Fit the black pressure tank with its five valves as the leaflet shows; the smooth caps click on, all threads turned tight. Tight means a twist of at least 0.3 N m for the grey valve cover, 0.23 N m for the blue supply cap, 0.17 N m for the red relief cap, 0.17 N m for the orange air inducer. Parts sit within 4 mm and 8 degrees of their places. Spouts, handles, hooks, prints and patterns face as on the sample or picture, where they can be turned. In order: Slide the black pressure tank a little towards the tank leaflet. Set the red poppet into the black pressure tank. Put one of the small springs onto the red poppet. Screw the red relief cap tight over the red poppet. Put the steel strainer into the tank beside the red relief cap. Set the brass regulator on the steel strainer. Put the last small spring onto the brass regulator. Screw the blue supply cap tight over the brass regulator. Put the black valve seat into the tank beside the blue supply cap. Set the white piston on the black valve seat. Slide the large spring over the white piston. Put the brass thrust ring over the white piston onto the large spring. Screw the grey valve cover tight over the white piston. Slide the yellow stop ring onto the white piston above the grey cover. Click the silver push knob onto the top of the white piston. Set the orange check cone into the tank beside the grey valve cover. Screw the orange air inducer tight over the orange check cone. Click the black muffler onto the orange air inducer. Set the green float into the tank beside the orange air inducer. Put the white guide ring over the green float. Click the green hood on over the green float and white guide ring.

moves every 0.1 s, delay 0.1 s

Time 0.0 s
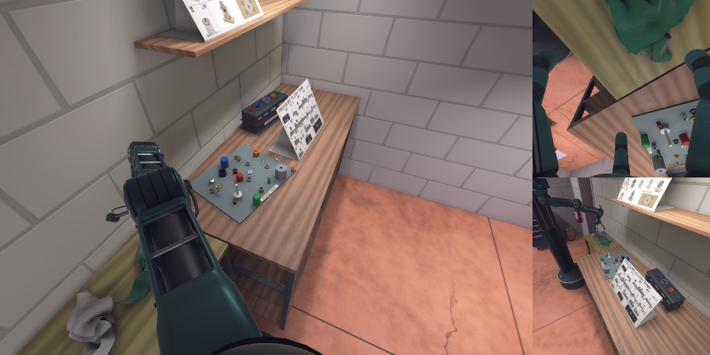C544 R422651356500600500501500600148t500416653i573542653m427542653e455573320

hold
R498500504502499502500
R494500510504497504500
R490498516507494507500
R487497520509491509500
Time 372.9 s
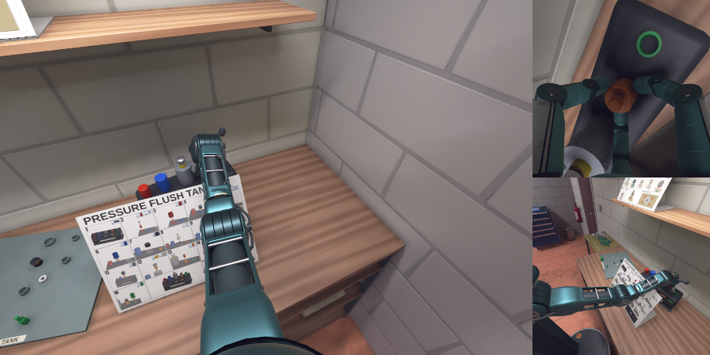C544 R446643417485594531540534415034t500475652i522512651m478513651e478602321

R501500500500493500500i501501501m499501501
R501500500500489500500t500499500
R501499501500488500500t500499500i501501500m499501500
R501500501500489500500i501501500
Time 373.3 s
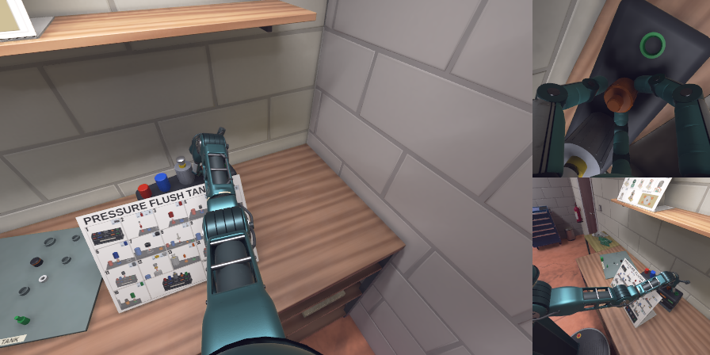C544 R446644417483594530548534419036t500474652i523513652m477513652e480601322

R501500500500490500500m499501500
hold
R500499500
hold
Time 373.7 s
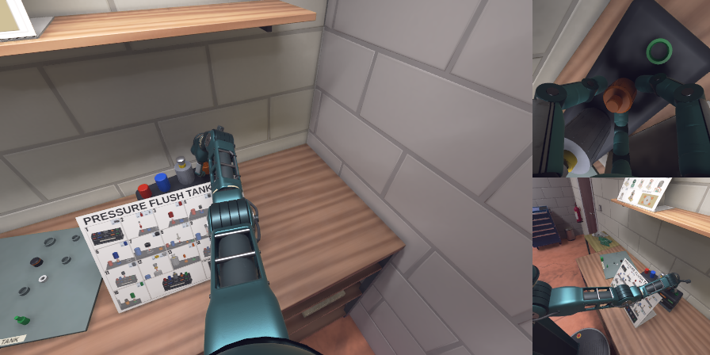C544 R446644417479594527558534426038t500473652i524514652m476514652e482598324

hold
hold
R500500500500495500500t500502500i499499500m501499500
R501500500500491500500t500504500i497498500m503498500
R501499501500489500500t500504500
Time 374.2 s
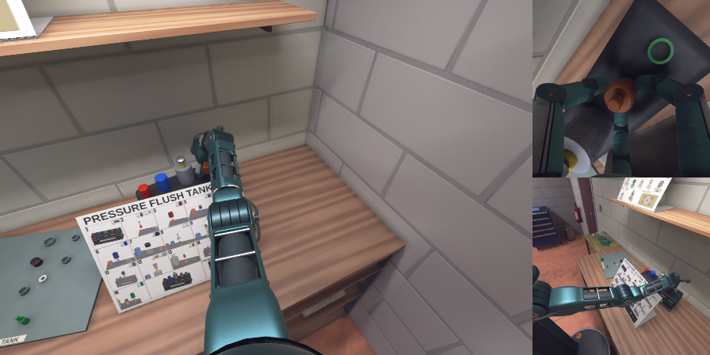C544 R446644417478594526562534429037t500474652i523513652m477513652e483595325

R501500501500489500500t500504500i497498500m503498500
R501500500500493500500t500499500i497498500m503498500
Ri497498500m499500500
Rt500502500i500500501m501500500
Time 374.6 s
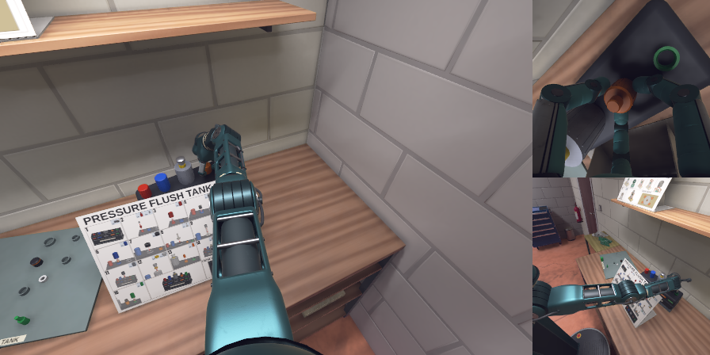C544 R446644417475594524570534437032t500476653i520512652m479512652e484588328

Rt500514495i485492493m515491493
Rt500524489i474485484m527484484
R500500500500501500500t500521490i476486485m524486486
R500499500500507500500t500523488i474485482m526485483
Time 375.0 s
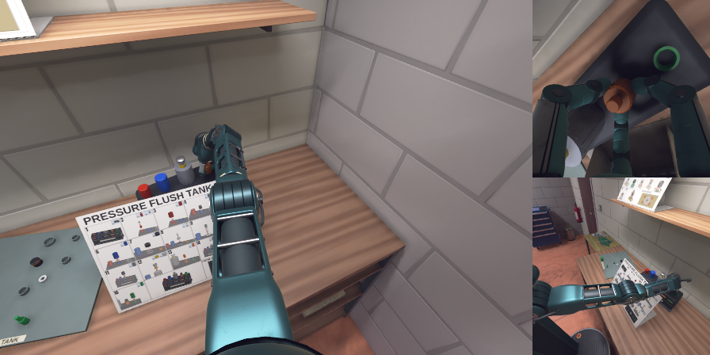C544 R446644417475594523570534437027t500478652i518511652m481511652e484588328

R499499499500513501500i473485482m527485483
R499499499500517501500t500524487i473484482m528484482
R499499499500518500500i472484481
R499499499500518500500t500526485i470483479m530483479
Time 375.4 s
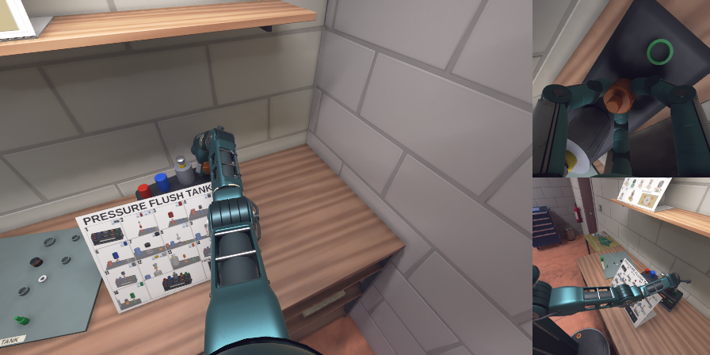C544 R446644417481594528554534423026t500478652i518510651m481511651e481599323

R499499499501517500500i470483478m531483478
R499499499501510500500t500529483i467481475m534481475
Rt500531482i465480473m536480473
Rt500531481m535480473
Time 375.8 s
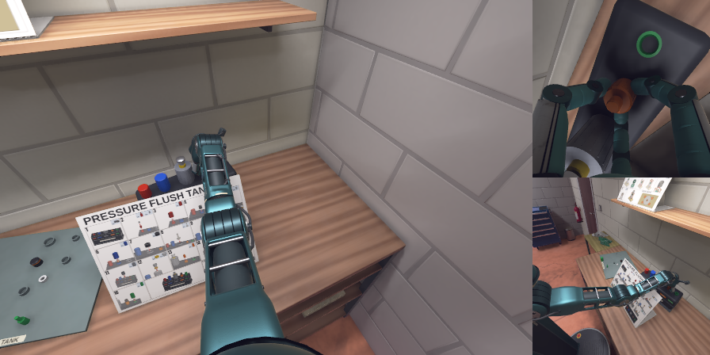C544 R446644417486594531541534415026t500479652i518510651m481511651e479602321

hold
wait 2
R500498500501501501500t500516492i480489489m520489489
Rt500500501i499500500m501500500
Rt500499500i501500500m499500500
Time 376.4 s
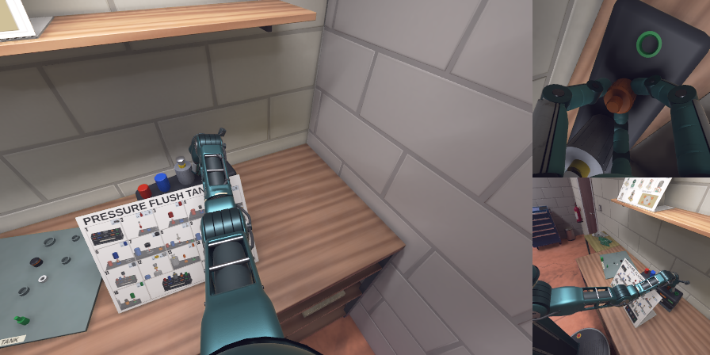C544 R446644417485594531541534415027t500478652i518511651m481511651e479602321

R500499500500501500500t500499500i501500500m499500500
Rt500499499i501500499m499500499
Rt500498499i501501499m499501499
hold
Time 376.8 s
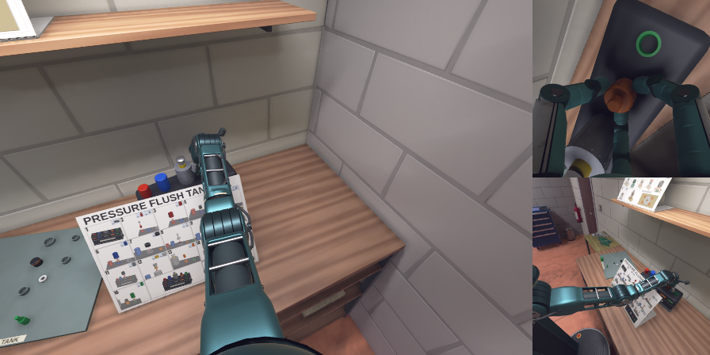C544 R446643417486594531540534415033t500475652i521512651m478512651e478602321

hold
R500501499501496500500
R500502499502492501500i501501501m500500501
R501502500503489502500
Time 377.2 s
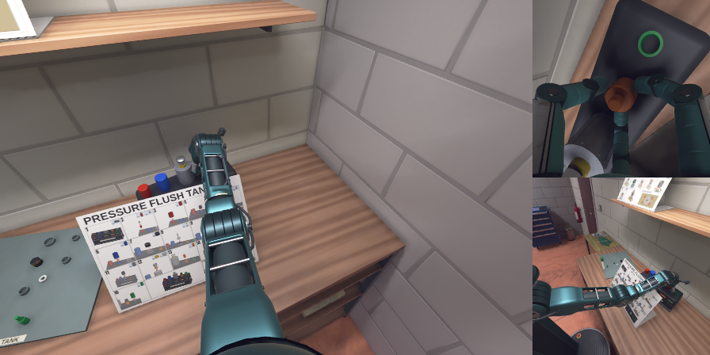C544 R446643417484594531543535417034t500474652i522512651m478513651e479602321

R502502501503488502500
R501501501503489502500t500499500
R499501501502491502500i501500500m499501500
R494500508501494502500
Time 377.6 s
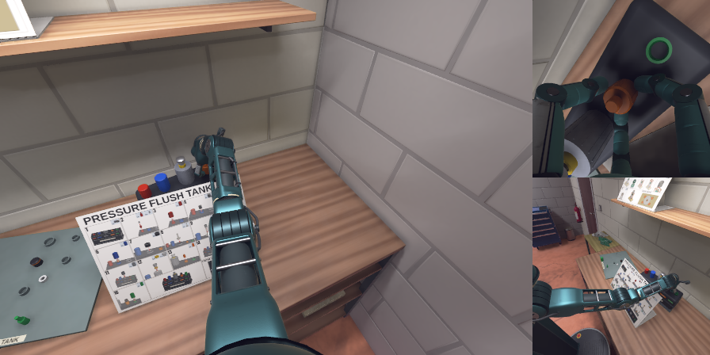C544 R445644417477592532555540426035t500474652i523513652m478513652e482603321

R490499512501498501500
R493499501
R500501486
R504501477
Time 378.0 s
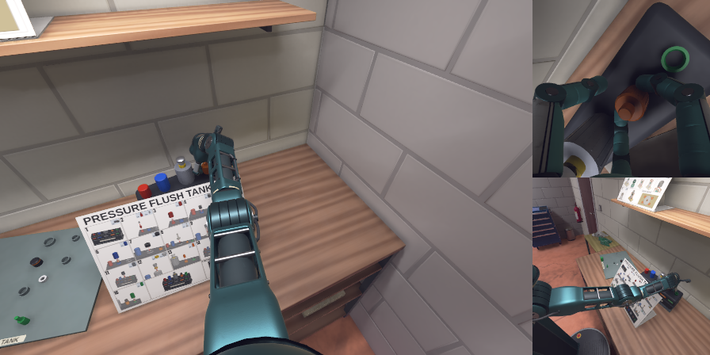C544 R443644419475591533557541429039t500473652i525515653m476514652e482598324

R510501485t500499501
R519500503499500500500
R515499512497500498500t500502500m501499500
R501498509495501496500t500504499m500500501
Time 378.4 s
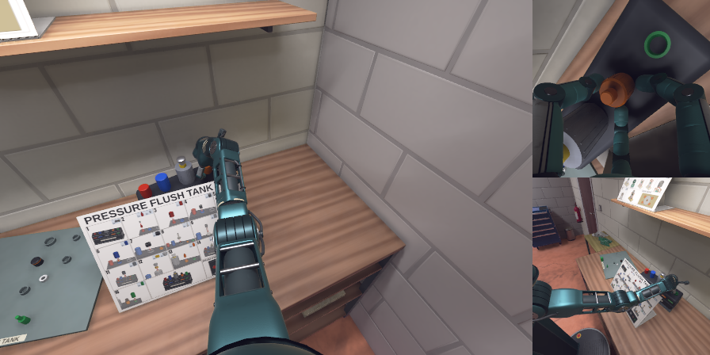C544 R448644417475591532557541429041t500469654i524514652m476514652e485606321

R491498502495501496500
hold
hold
hold
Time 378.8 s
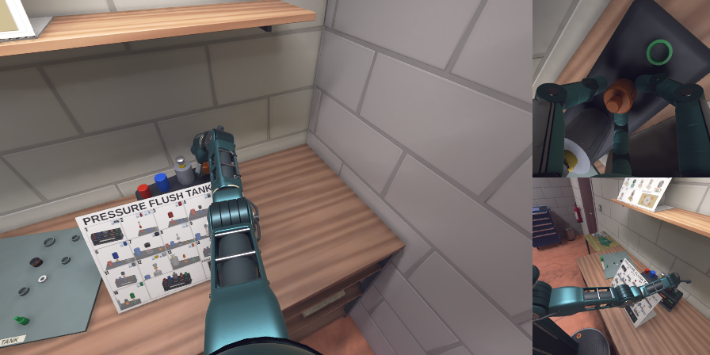C544 R446644417479594527558534426038t500473653i524514652m476514653e482598324

R500500500500499500500t500501500m501499500
R501500501500495500500t500505500i496498501m505497500
R501500501500491500500t500505500
R501499500500489500500t500505500i496498500m505497499
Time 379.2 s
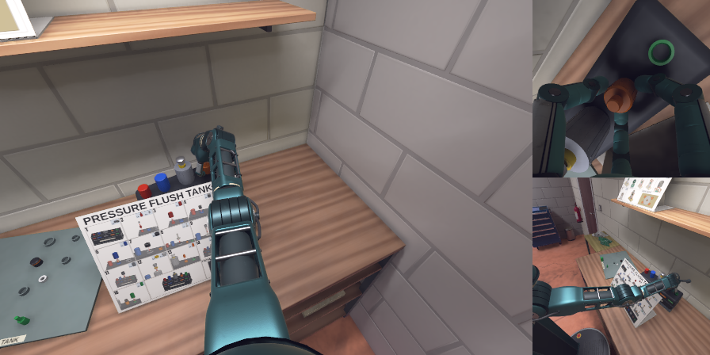C544 R446644417477594526563534430032t500476653i521512653m479512653e483595325

R501499500500489500500t500500499i495497499m501499499
Rt500507497i491495496m509495496
Rt500520491i477487487m524486487
Rt500525487i472484481m530482480
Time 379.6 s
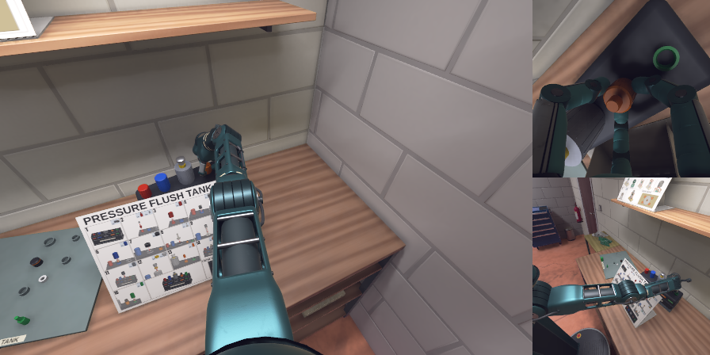C544 R446644417475594523569534437027t500478652i519511652m481511652e484588328

Ri473484482m529483481
hold
R500499500t500523488
R500499500500506500500
R500499499500514500500
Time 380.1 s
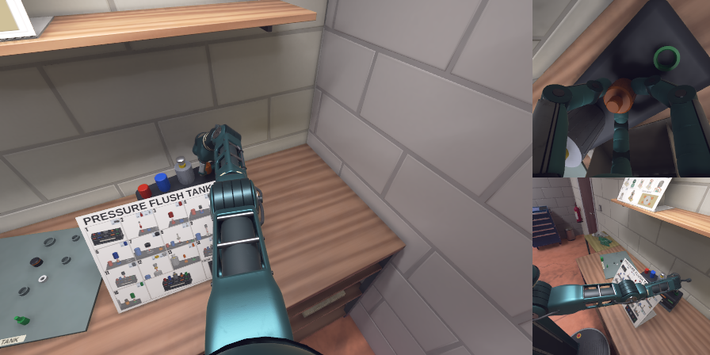C544 R446644417476594523568533434026t500478652i518511652m481511652e484589327

R499499499501518501500t500525487i472483481m530482480
R499499499501518501500t500528484i468481477m533480476
R499499499501518500500t500530482i465480473m536479472
R499499499500516500500t500531481i464479472m537478471
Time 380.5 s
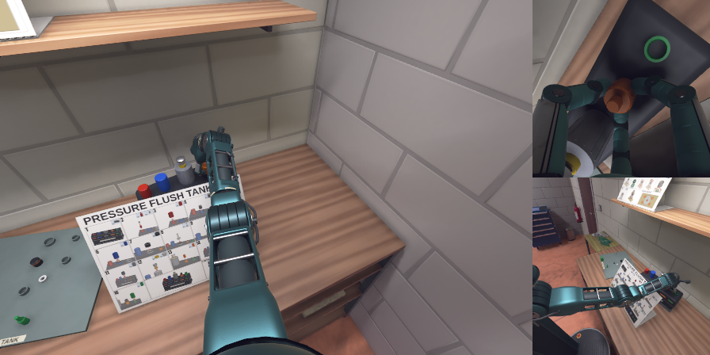C544 R446644417482594528551534421026t500479652i518511652m481511652e481599323

R500498499501511501500
R500498500501505501500m537478471
hold
hold
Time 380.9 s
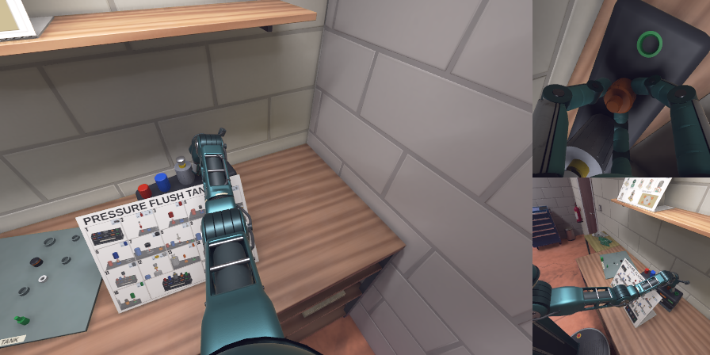C544 R446644417485594530542534416026t500479652i518511652m481511652e479602321

hold
hold
R500497500
hold
R500496500
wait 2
Rt500517492i480488489m521487489
Rt500499500i499500500m501500500
Ri501500500m499500500
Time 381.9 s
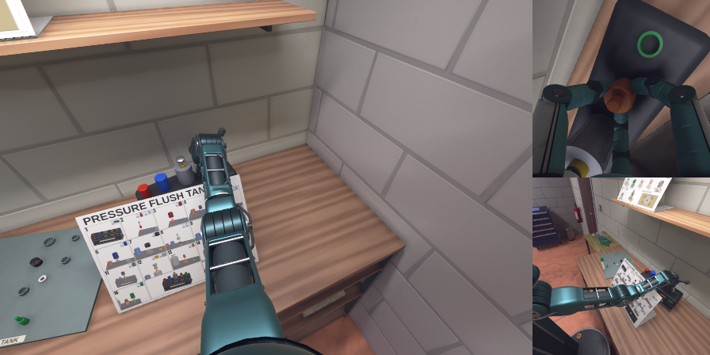C544 R446644417485594530543534416026t500478652i519511652m481511652e479602321

R500497500501503500500t500499500
Rt500499499i501500499m500500499
Rt500497500i501501499m500500499
R500502499499501500500t500491500i507504499m494504499
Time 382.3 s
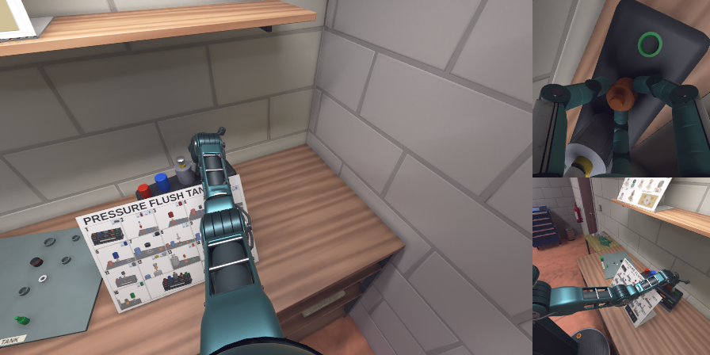C544 R446643418486594532540535415032t500476652i521512653m478513653e478602321

Ri507504500m492504500
R500501499500501500500t500495500m494503500
R500499499
R500488500
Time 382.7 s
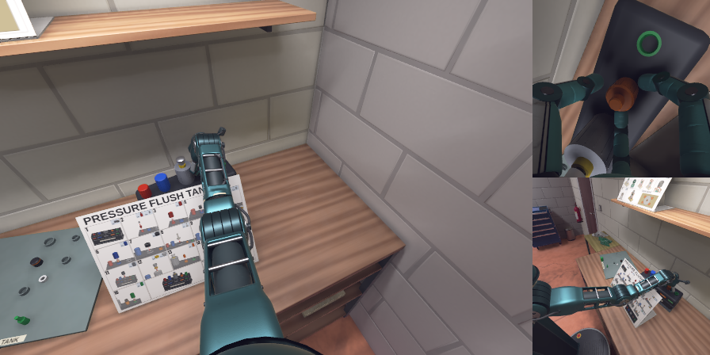C544 R446643417486594531539534415047t500468652i527516652m472516652e478602321

R500474500500499500500
R499459499500498501500
R496450498500497501500
R485449494501495501500
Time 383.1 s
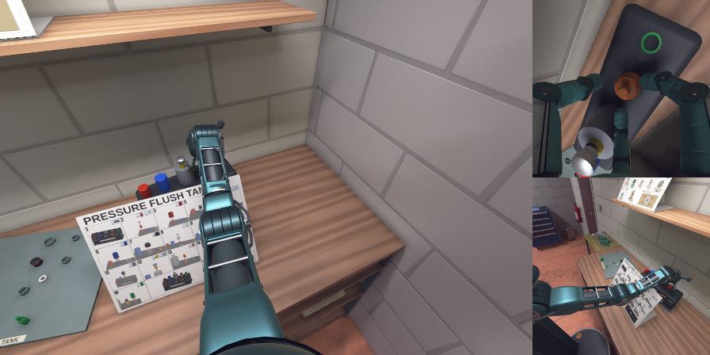C544 R445633417485594531540535415048t500468652i528516652m472516652e478600322

R473456489502494501500
R461467485503493501500
R454475482503492501500
R450481481503491502500
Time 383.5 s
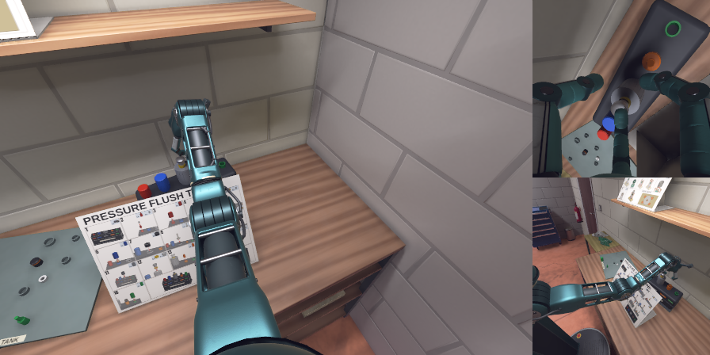C544 R435614413481592533546538420048t500468652i528516652m472516652e473595323

R450481481503491502500
R450481481503492503500
R450481480503492503500
R450482480503491503500
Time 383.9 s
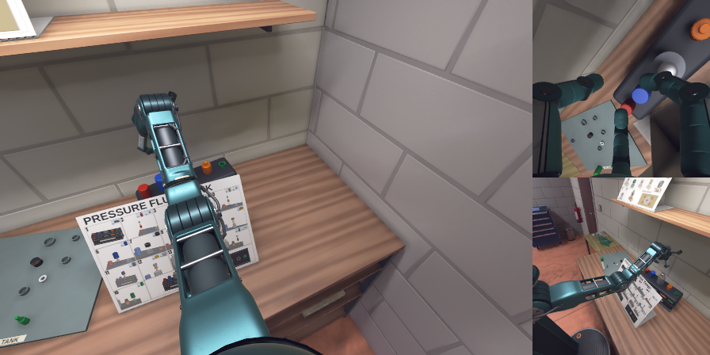C544 R414606406474590534555543428048t500468652i528516652m472516652e463592320

R450481481503491503500
R452483481502492503500
R456487483502492502500
R467497487502494502500
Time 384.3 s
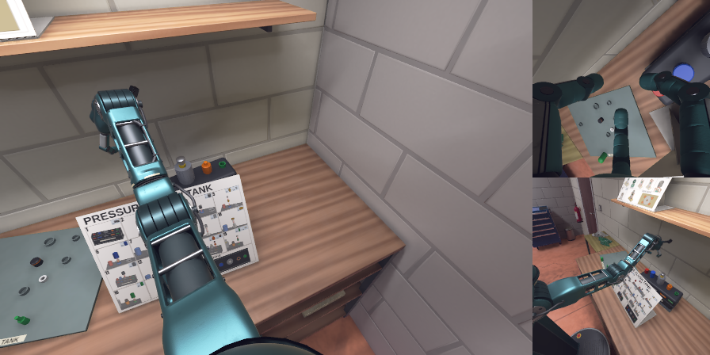C544 R392599398467588534561548437048t500468652i528516652m472516652e454586317

R480505492501496502500
R492507497
hold
hold
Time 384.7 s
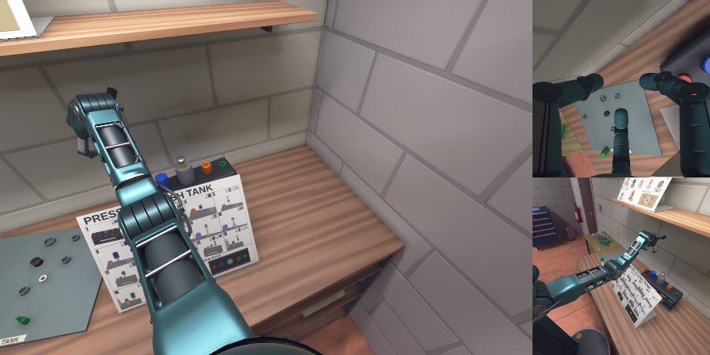C544 R382599394463587533564550442048t500468652i528516652m472516652e450584315

R500500500
hold
hold
B492500503
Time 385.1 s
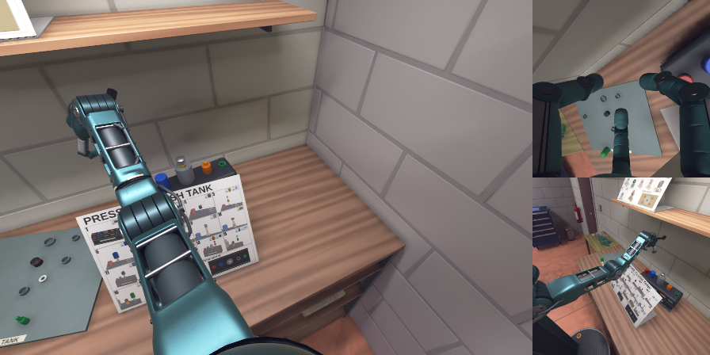C544 R382599394463587533564550442048t500468652i528516652m472516652e450584315

B478500507
B463500512
B452499516
B444499519
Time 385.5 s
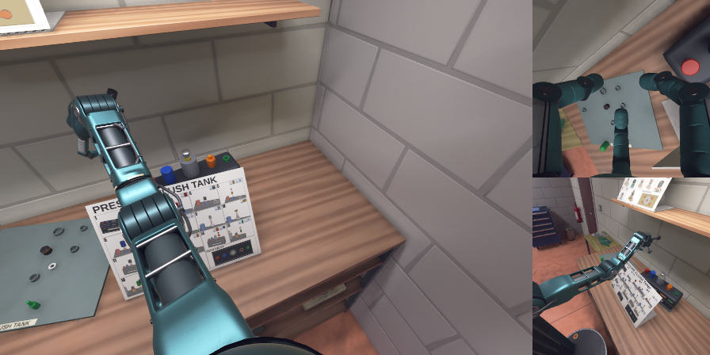C544 R382600393463587533564550441048t500468652i528516652m472516652e451584316

B440499519
B442499517
B449499516
R501501502500500500500 B460499513
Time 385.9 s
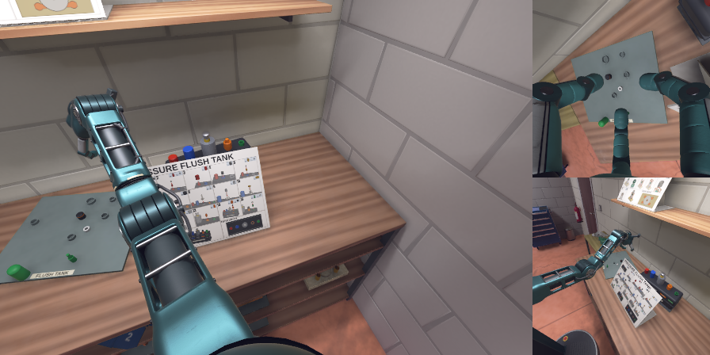C544 R382599394463587534564550442048t500468652i528516652m472516652e451584319

B473500508
B489500503
B498500507
B502500520
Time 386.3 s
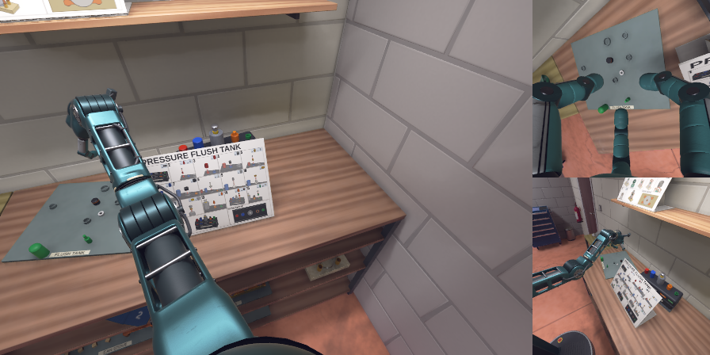C544 R382598394463586534564550442048t500468652i528516652m471516652e450585316

R499502503 B500500537
R497499497 B499500550
R496497494 B499500561
B499500569
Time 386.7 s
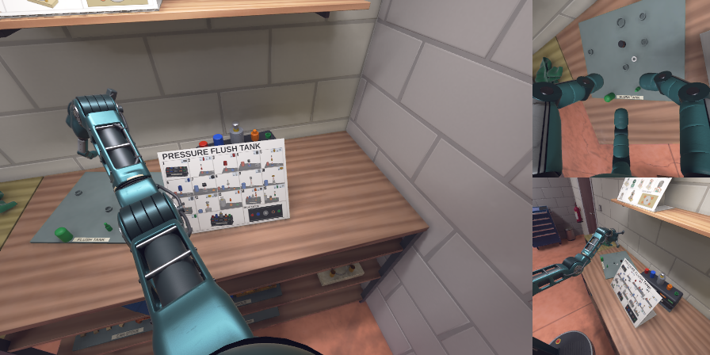C544 R382599394463587533564550442049t500468652i528516652m471516652e450584315

R500500500 B499500574
B499500575
B499500573
B499500569
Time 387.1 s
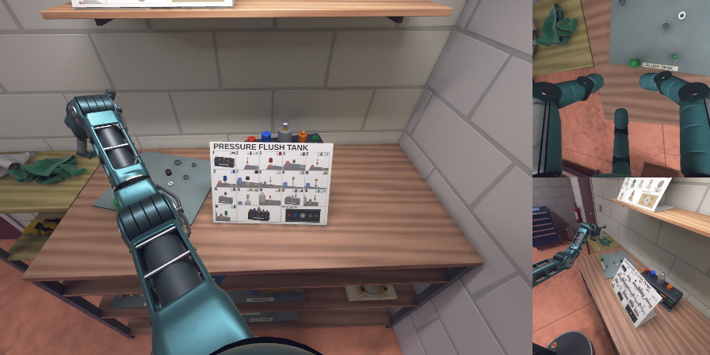C544 R382599393463587533564550442049t500468652i528516652m471516652e452584315

B499500561
B499500551
R502500501 B500500538
R503500502 B500500524
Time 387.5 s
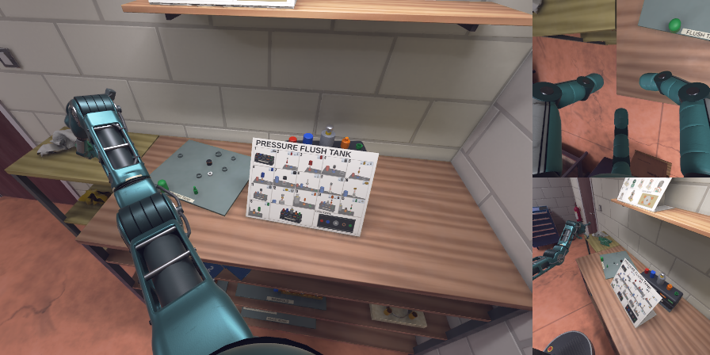C544 R382599393463587534564550442049t500468652i528516652m471516652e452584316

B501500510
R502500502 B509500505
B523500508
B538500515
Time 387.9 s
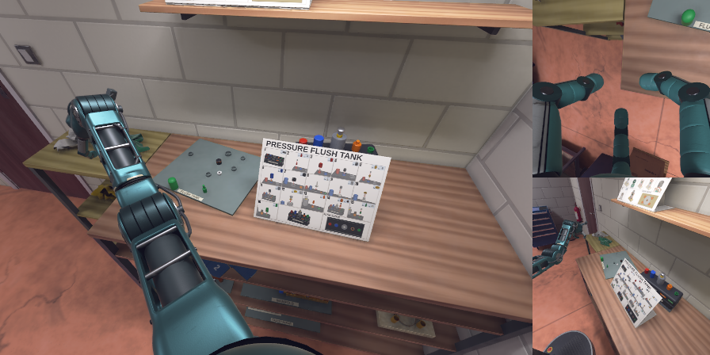C544 R382598394463586534564550442049t500468652i528516652m471516652e450584315

B550501521
R499505506 B558501524
B560501525
B557501523
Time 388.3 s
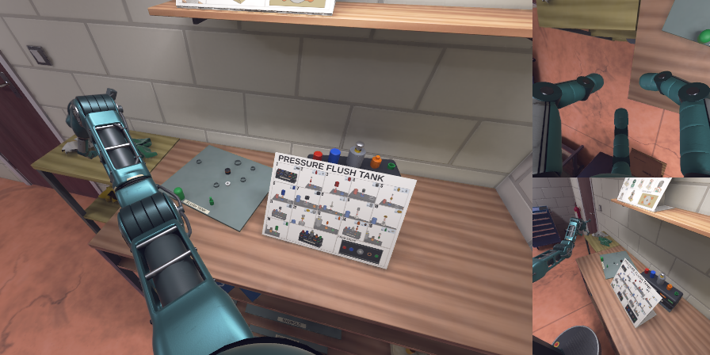C544 R382600393463587533564550442049t500468652i528516652m471516652e450584314

B550501521
B540501517
R501498498 B525500510
hold
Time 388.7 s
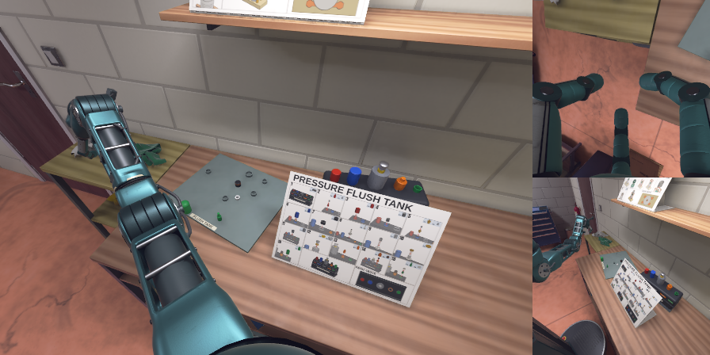C544 R382600393463587533564550442049t500468652i528516652m471516652e451584312

hold
hold
hold
hold
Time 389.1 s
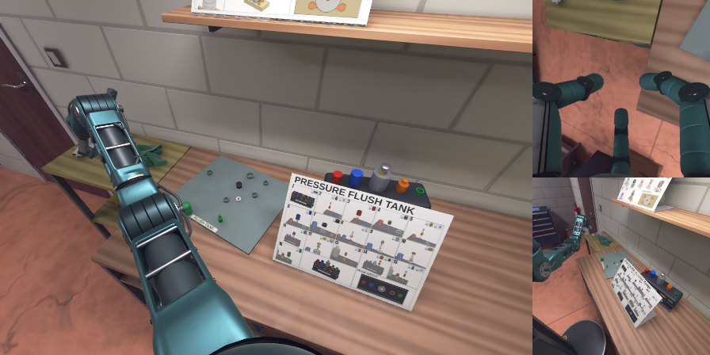C544 R382598394463586534564550442049t500468652i528516652m471516652e450584316

hold
hold
hold
hold
